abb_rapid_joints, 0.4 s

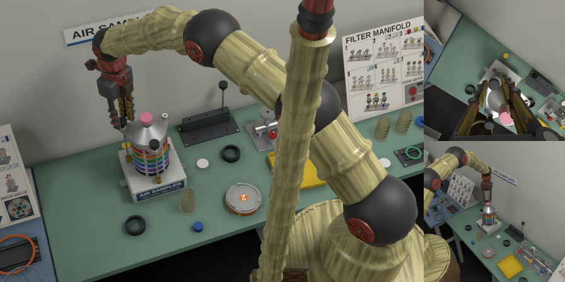R joints -46 54 19 56 0 50 168, 564 551 258, 0 1 -100, 85 -53 0, 34. Torso joints 464. Base. Camera -508 321 1500, 62 -1 -78, -2 -100 1
MoveAbsJ [-45.8,54.5,18.8,55.7,0.3,50.3,167.6], vmax, fine, tool0;
g_MoveTo 33.8;
Set_torso [464.0];
Set_base [0.0,0.0,0.0];

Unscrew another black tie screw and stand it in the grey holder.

MoveAbsJ [-45.8,54.5,18.8,55.7,0.3,50.3,167.4], vmax, fine, tool0;
g_MoveTo 16.9;
